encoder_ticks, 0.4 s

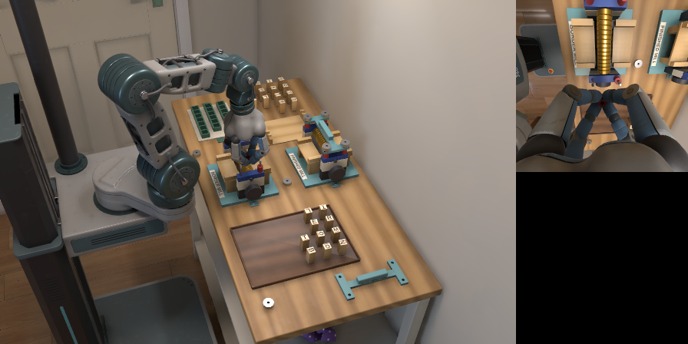R joints 48 -71 -21 136 4 61 66, 388 -48 168, 7 -1 -100, 69 -73 5, 9, tips 0 -14 156, 15 0 156, 0 14 156, -14 0 156. Torso joints 589. Base. Camera 52 -1112 1141, 24 70 -68, 95 -32 0
2596,1242,1814,3594,2094,2747,2794,9,0,-14,156,15,0,156,0,14,156,-14,0,156,589,0,0,2048

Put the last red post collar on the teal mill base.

2576,1213,1780,3615,2089,2766,2847,0,0,-2,150,-4,0,144,0,-4,145,5,0,145,589,0,0,2048
